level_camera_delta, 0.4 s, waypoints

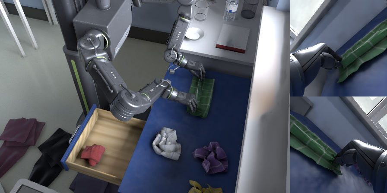R 200 1083 832, 48 87 -14, 83 -50 -23, 0, tips 12 33 106, 16 43 106, 5 42 107, -11 38 102, -23 40 91. L 256 1083 1015, 47 87 -16, -82 49 28, 0, tips 9 -36 105, 19 -40 105, 1 -42 106, -11 -38 103, -23 -40 92. Base. Camera 1217, -2 77 64, 100 3 0

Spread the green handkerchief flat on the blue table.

R500501500500500500500t503529488i501485494m499490494r500500500 L500501501501500500500t506474489i497513493m503509495r500500500l500500500 B500500500
